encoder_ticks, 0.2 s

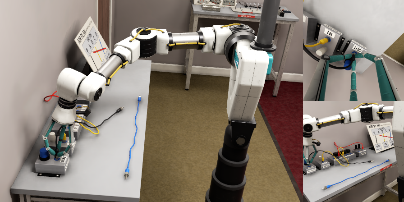R joints 90 -8 -100 65 81 -76 -18, 666 193 75, 21 1 -98, -6 100 0, 9, tips 0 -12 198, 10 5 199, -8 5 199. Torso joints 386. Base. Camera 284 1252 894, 5 -88 -47, -99 -9 7
3066,1961,907,2790,2966,1184,1844,9,0,-12,198,10,5,199,-8,5,199,386,0,0,2048

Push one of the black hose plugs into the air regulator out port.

3059,1959,903,2786,2961,1189,1844,15,0,5,192,-17,-10,187,19,-11,186,386,0,0,2048
